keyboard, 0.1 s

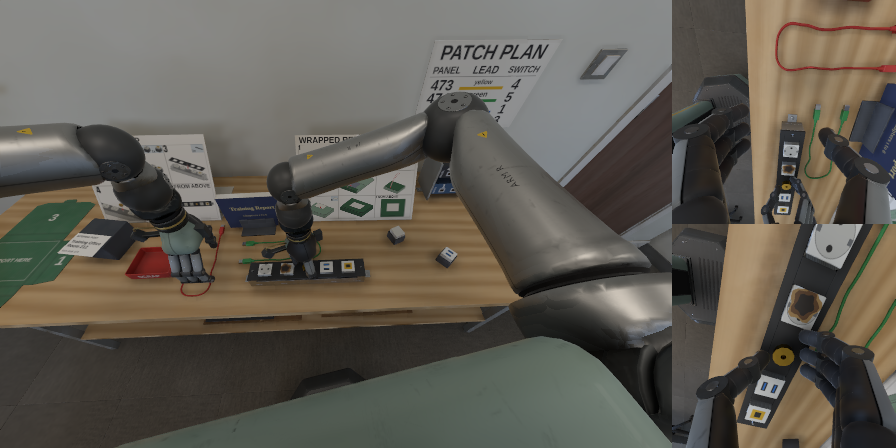R -87 577 324, 0 100 0, -46 0 89, 34, tips 0 -26 144, 23 25 146, 0 26 146, -23 26 146. L -321 487 287, 0 100 0, -5 0 100, 80, tips 0 50 145, 23 -48 147, 0 -48 147, -23 -48 147. Base. Head -12 50. Camera 1427, 0 77 64, 100 0 0

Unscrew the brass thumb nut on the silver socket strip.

R> x13 thumb 0 11 -3 index 0 -6 -1 middle 0 -7 -1 ring 0 -7 -1 L> x1
